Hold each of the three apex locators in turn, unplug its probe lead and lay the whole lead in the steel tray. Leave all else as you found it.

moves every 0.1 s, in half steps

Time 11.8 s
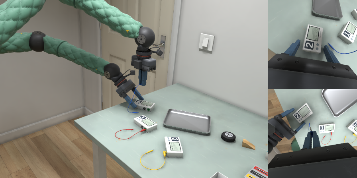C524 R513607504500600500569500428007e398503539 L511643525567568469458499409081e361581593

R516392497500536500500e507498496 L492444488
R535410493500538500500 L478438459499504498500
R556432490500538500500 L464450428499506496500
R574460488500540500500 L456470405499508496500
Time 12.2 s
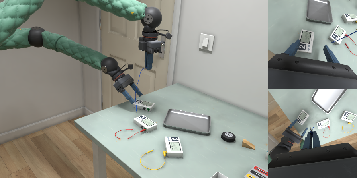C524 R520585503500600500545500411007e400502538 L507632517567566467456500410081e360573594

R586478486500540500500e590546473 L454488399499510496500
R594490486502538499500e598550464 L453496402499510496500
R596494485501538497500e601556461 L456500411499510496500
R594496486501538497500e602562458 L465506432499508498500
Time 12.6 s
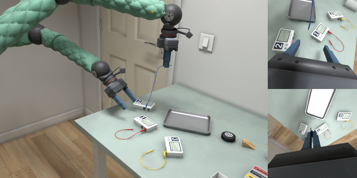C524 R537583501499600500522500402007e417510531 L500631500567565463451500413081e362570591

R596496485501538497500e603566449 L476514458
R599498487499540498500e607570440 L487510481
R599498487499538498500e606572432
R592498487501536497500e602570426 L496496499
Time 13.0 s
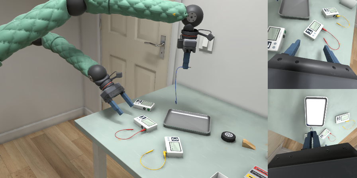C524 R561583498499600499490499401007e435520520 L496634492566564461449500414081e363571590

R584498485501534497500e597570422
R562496490501526497500
R540496493501518497500
R518494498
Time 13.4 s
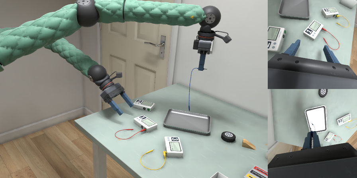C524 R575583495500600499470499404007e447528509 L496634492566564461449500414081e362571590

hold
hold
R497498499
hold
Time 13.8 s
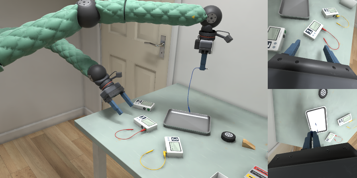C524 R576583495500600500470500405007e448528508 L496634492566564461449500414081e362571590

hold
L497498499
R496496501
hold
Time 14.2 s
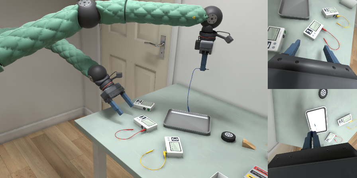C524 R576583495500600500470500405007e448529508 L496634492566564461449500414081e363571590

hold
hold
hold
hold
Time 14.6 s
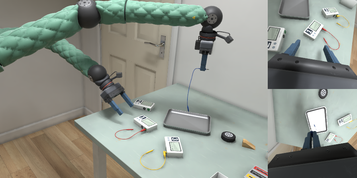C524 R576583495500600500470500405007e448529508 L496634492566564461449500414081e363571590

hold
hold
hold
hold
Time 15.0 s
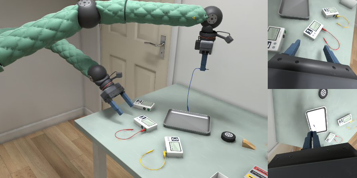C524 R576583495500600500470500405007e448529508 L496634492566564461449500414081e363571590

R496496499
hold
R496502499
R494524502
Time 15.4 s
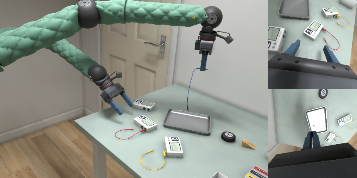C524 R576584495500600500470500405007e448529508 L496634492566564461449500414081e363571590

R494550500
R495574497e523552499 L496498501
R493592492503502501500e524556496
R491596484e523560499
